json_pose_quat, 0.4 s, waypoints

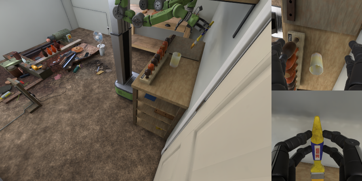R 713 -87 1199, 93 15 -34, 17 -98 3, 17, tips 19 -15 146, 18 18 146, -18 18 146, -18 -16 146. L 530 132 1085, -1 0 -100, 99 16 -1, 126, tips 18 74 146, 18 -74 147, -18 -74 147, -18 74 147. Base. Camera 680 -1135 1514, -31 59 -75, 88 48 1
{"right": {"position": [0.713, -0.087, 1.199], "rotation": [0.036, -0.816, -0.080, -0.572], "gripper": 0.017, "thumb": [0.019, -0.015, 0.146], "index": [0.018, 0.018, 0.146], "middle": [-0.018, 0.018, 0.146], "ring": [-0.018, -0.016, 0.146]}, "left": {"position": [0.530, 0.132, 1.085], "rotation": [0.004, -0.649, -0.761, 0.002], "gripper": 0.126, "thumb": [0.018, 0.074, 0.146], "index": [0.018, -0.074, 0.147], "middle": [-0.018, -0.074, 0.147], "ring": [-0.018, 0.074, 0.147]}, "base": [0.000, 0.000, 0.000]}

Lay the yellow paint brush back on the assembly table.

{"right": {"position": [0.698, -0.117, 1.162], "rotation": [-0.099, -0.818, -0.258, -0.504], "gripper": 0.002, "thumb": [0.018, 0.013, 0.130], "index": [0.018, -0.023, 0.121], "middle": [-0.018, -0.025, 0.118], "ring": [-0.017, 0.025, 0.119]}, "left": {"position": [0.531, 0.132, 1.085], "rotation": [0.005, -0.649, -0.761, 0.003], "thumb": [0.018, 0.074, 0.147]}}
